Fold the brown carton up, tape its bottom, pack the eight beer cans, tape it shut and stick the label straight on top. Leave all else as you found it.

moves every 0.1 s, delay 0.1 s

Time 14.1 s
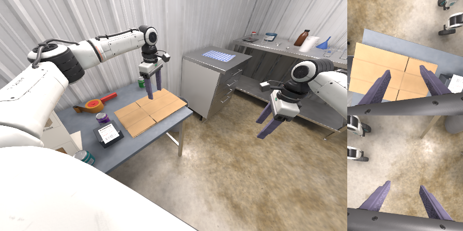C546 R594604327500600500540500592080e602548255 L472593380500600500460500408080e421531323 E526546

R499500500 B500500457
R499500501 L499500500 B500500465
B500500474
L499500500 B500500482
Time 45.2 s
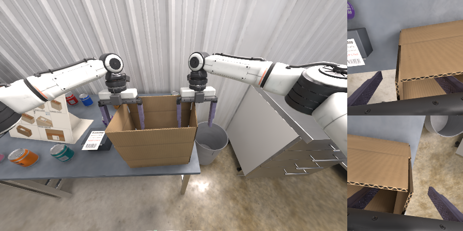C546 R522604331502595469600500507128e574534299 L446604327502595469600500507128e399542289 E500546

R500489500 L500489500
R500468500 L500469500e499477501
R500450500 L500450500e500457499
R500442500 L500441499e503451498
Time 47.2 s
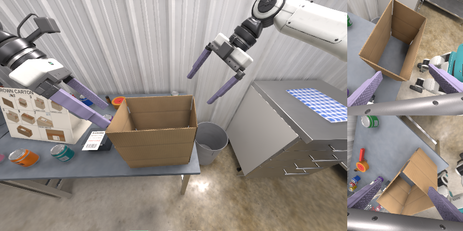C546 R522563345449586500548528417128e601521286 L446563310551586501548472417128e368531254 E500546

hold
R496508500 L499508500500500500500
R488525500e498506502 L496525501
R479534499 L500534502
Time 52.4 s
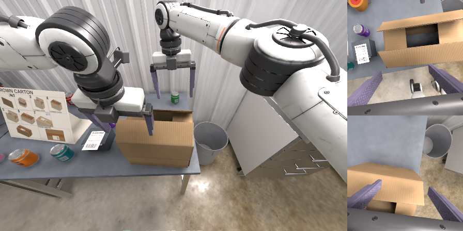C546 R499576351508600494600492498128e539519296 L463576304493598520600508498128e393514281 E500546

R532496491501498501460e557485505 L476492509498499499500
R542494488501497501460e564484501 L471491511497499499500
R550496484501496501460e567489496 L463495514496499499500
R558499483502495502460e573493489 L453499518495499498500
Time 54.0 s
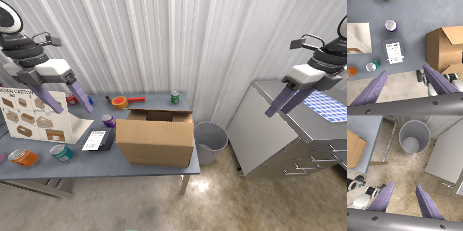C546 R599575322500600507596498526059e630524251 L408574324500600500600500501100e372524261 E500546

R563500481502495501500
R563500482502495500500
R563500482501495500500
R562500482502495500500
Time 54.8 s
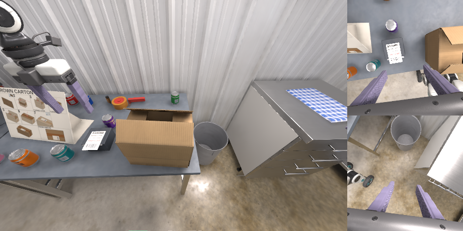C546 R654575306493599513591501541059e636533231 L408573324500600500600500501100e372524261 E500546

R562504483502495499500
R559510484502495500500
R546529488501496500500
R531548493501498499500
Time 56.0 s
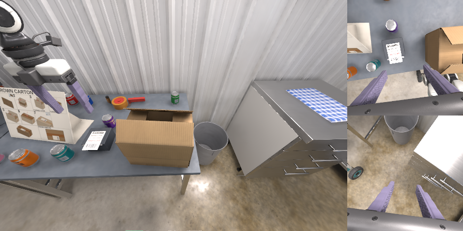C546 R683604297492598515588500548059e636536233 L408574324500600500600500501100e372524261 E500546

B483500519
R499499500500499500500 L499499498 B470499533
R499498500 L498499497 B458498546
R499499500 B449497557
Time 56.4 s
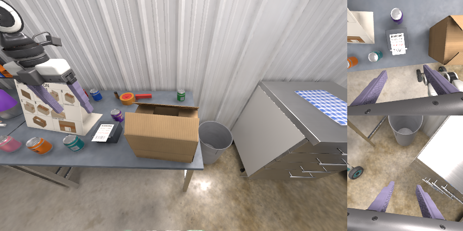C546 R682604298491598515587500549059e636536234 L408574324500600500600500501100e372524260 E500546

B443497565
L500499499 B439496570
R500500500 L499499499 B436496572
L500499499 B436496571
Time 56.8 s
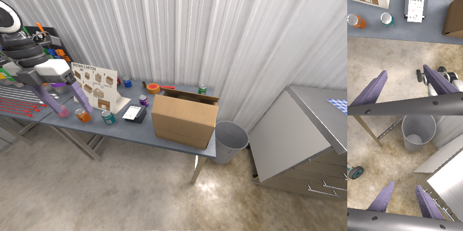C546 R682604298491599515587500549059e636536234 L407573324500600500600500501100e374524268 E500546

B440496568
B446496562
B453497553
R501501500 B463499542
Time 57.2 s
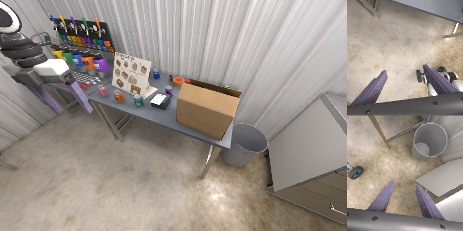C546 R682604298491598515587500549059e636536235 L407573324500600501600500501100e372525261 E500546

L501501501 B474499529
R501500500 B487500516
R502501500 L502501503 B499500506
B508500504
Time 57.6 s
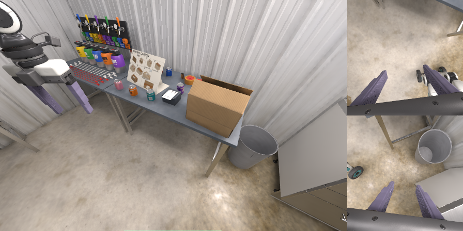C546 R683603298491598515587500549059e636536235 L408573324500600501600500501100e372525261 E500546

B516500509
B524501516
B531501521
R499501502 L499501501 B538501526
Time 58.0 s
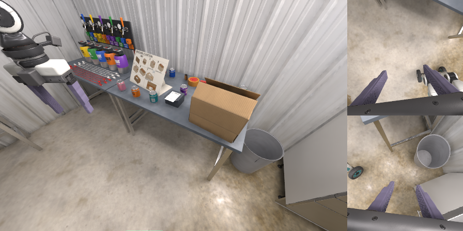C546 R683603298491598515587500549059e636536234 L408573324500600500600500501100e372524261 E500546

B545501531
R499500501 B551502535
B557502538
B561502541
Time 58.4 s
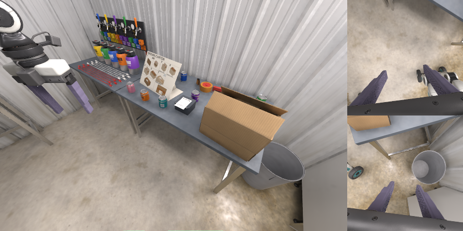C546 R682604298491598515587500549059e636536234 L408573324500600500600500501100e372524261 E500546

R500500501 B565502544
B567503546
L499501500 B569503547
B570503547
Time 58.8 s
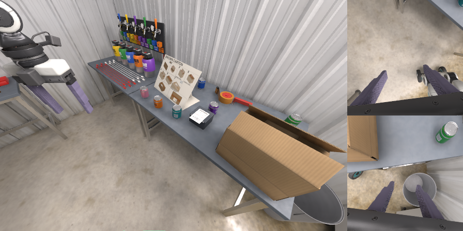C546 R682604298491598515587500549059e636536234 L408573324500600500600500501100e372524261 E500546

R500500500 B571503547
B570503547
B567503546
B564503544
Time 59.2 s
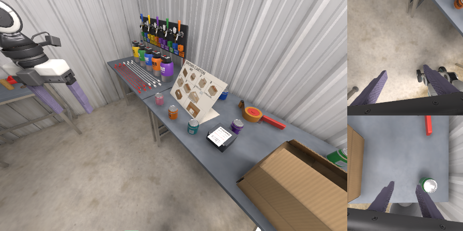C546 R682604298491599515587500549059e636536228 L408574324500600500600500501100e373524259 E500546

B561503541
B557502538
B551502534
B544501530
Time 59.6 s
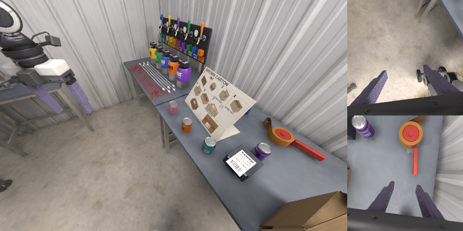C546 R682604298491599515587500549059e636536234 L408574324500600500600500501100e372524260 E500546

R500499498 B538501526
L501499499 B531500521
B523500516
R501500498 B515500511
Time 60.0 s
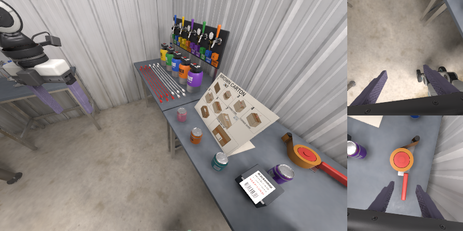C546 R682604298491599515587500549059e636536232 L408574324500600500600500501100e372524260 E500546

B508500505
hold
hold
hold
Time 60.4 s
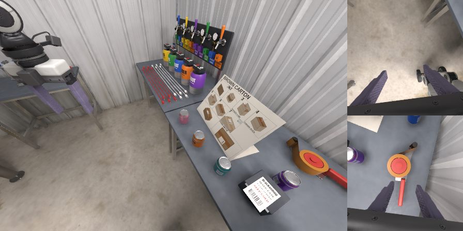C546 R683604298491598515587500549059e636536234 L408573324500600500600500501100e372524261 E500546

hold
hold
R501520495500499500500
R501540491
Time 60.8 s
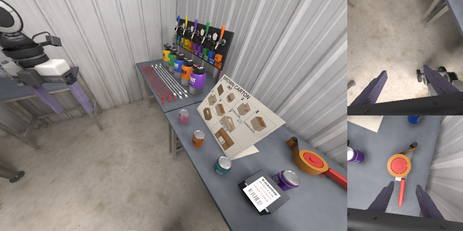C546 R683607297491598515587500549059e636537233 L408574324500600500600500501100e372524261 E500546

R502547491500499500500
R501544494
R500541497
R500539499
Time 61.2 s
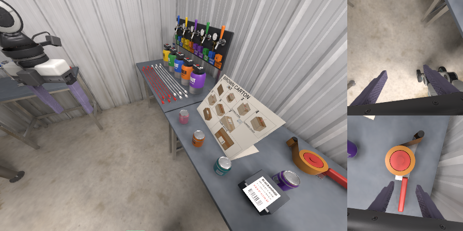C546 R683626294491598515587500550059e635540235 L408573324500600500600500501100e372524261 E500546

R500536500
R501532500
R501527499
R500523500
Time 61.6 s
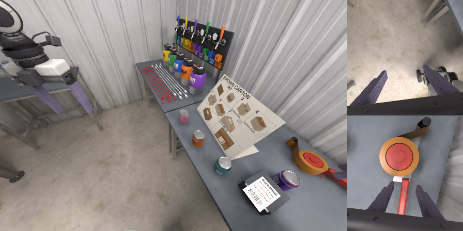C546 R683641294491598515587500550059e633546242 L408574324500600500600500501100e372524261 E500546

R500522500
R500520500
R500512500
hold
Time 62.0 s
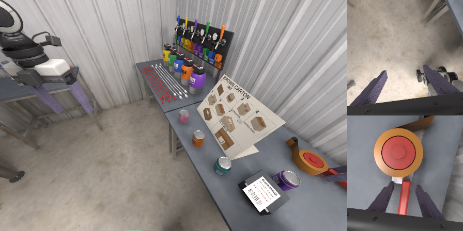C546 R683649294491598515586500550059e631552246 L408574324500600500600500501100e372524261 E500546

hold
hold
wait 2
R500500500500499500460
R500500500500499500460
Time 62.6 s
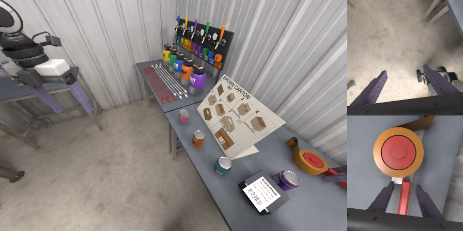C546 R683648294491598515586500551059e631552246 L408574324500600500600500501100e372524261 E500546

R500500500500500500460
hold
hold
R500500500500500500460
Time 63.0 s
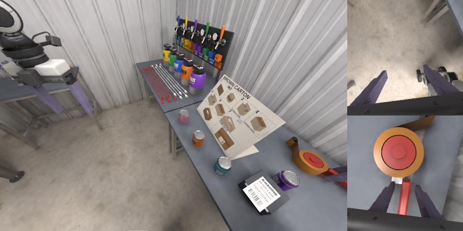C546 R683649294491598515586500551034e631552246 L408574324500600500600500501100e372524261 E500546

R500500500500500500477
hold
hold
hold
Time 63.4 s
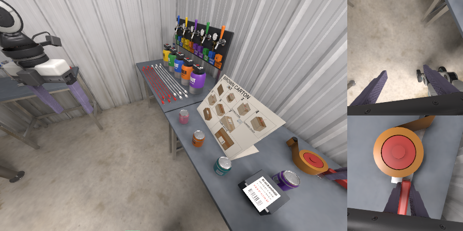C546 R683648294491598515586500551022e631552246 L408574324500600500600500501100e372524261 E500546

R500485501 L515500504503505498500
R500458501 L541500511509513493500
R500437501 L560500516514520490500
R499429499 L565499517515522489500
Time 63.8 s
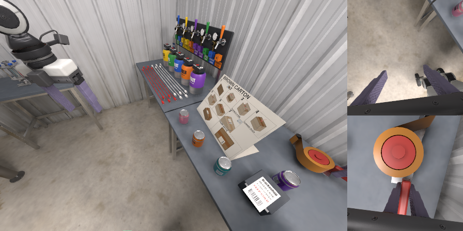C546 R683633294492599514586500551022e635542238 L423573328509599511598493483100e373525263 E500546

R498431500 L566499517515522489500e507502511
R499432501 L567498517515521489500e508502512
R499433501 L567498516516521489500e510504514
R499433501 L567498516516522489500
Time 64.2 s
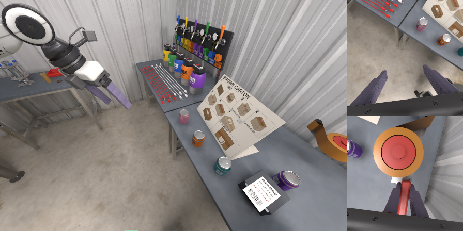C546 R683604294492599514586500551022e636536230 L452573336530592526586486451100e377526269 E500546

R495434502 L567497515516522488500
R489435504 L567497515515522488500
R476443507 L567497515515522489500
R459455511501501501500 L567497514516522489500e522515522
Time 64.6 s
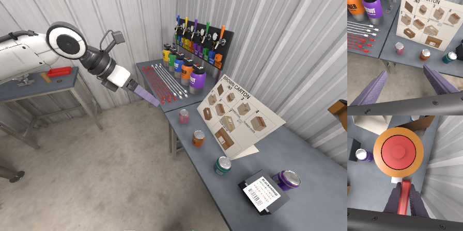C546 R679577295492599515587499550022e636533232 L481572342553579531563488423100e385532278 E500546

R445471514500502501500 L566497513516521488500e525516522
R437486516e500502495 L565498513515521488500e529520522
R434496517501501502500e501503489 L549499511512516491500
R432500517501501503500 L524499506507507496500
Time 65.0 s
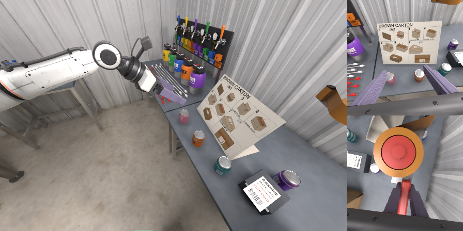C546 R651569301495599515588498547022e636535226 L508571348573562527535499406100e396539287 E500546

R431500515501501503500
R432499516501501503500
R432499517500501503500 L499501500500500499500
R432500517500501503500
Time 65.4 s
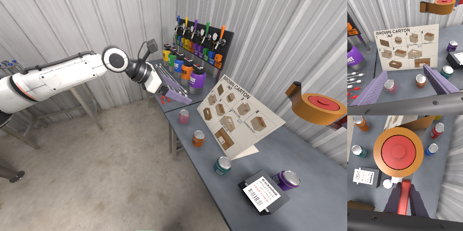C546 R626569307494599515590498544022e636534229 L508571348574562528535500406100e397540288 E500546

R432500517500501502500e497490523 Le500501501
R433499516501501502500e494487527 L499499500
R432499516501501502500e493487531
R433500516500502502500e490488536
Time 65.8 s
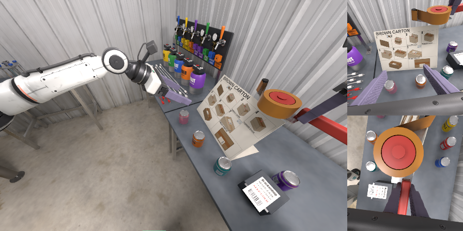C546 R594570315495599515591498541022e634530241 L508571348574561528535500406100e397541288 E500546

R433499516e486486540
R433499516501501502500e482487542
R433499516501502502500e477487544
R434499515e472486544
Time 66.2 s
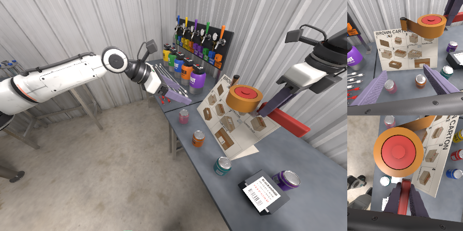C546 R566570321495599515592499538022e625523261 L508571348574561528535500406100e397541288 E500546

R436499515501502502500e468486542
R438498515e465487539
R442497517502498499500e460486537
R449494520504492494500
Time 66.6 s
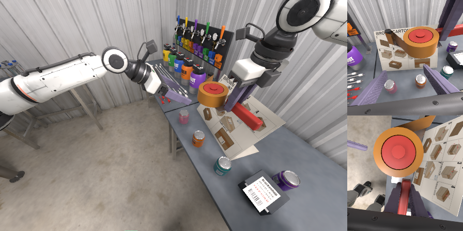C546 R543570327496599515592498538022e609517279 L508571348574561528535500406100e397541288 E500546

R468489522507485488500
R492486519510476483500
R513484516510470480500
R525483516510470478500
